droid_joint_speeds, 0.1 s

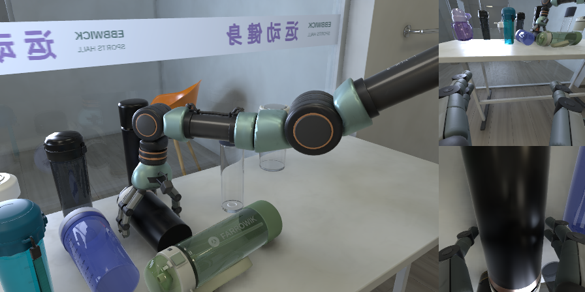R joints 51 5 40 8 -86 -53, 678 -274 34, 10 8 -99, 65 75 12, 112, tips 0 -65 145, 12 64 147, -12 64 147. L joints -11 38 72 134 -62 -26, 465 336 16, 62 -77 -17, -78 -62 -4, 126, tips 0 75 145, 12 -74 147, -12 -74 147. Torso joints 665. Camera 381 329 471, 20 -91 -37, -98 -21 -2

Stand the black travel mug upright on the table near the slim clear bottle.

[0.00, 0.00, 0.00, 0.00, 0.00, 0.00, 0.29, 0.000, 0.040, 0.000, 0.000, -0.040, 0.000, 0.000, -0.040, 0.000, 0.00, 0.00, 0.00, 0.00, 0.00, 0.00, 0.00, 0.000, 0.000, 0.000, 0.000, 0.000, 0.000, 0.000, 0.000, 0.000, 0.000]
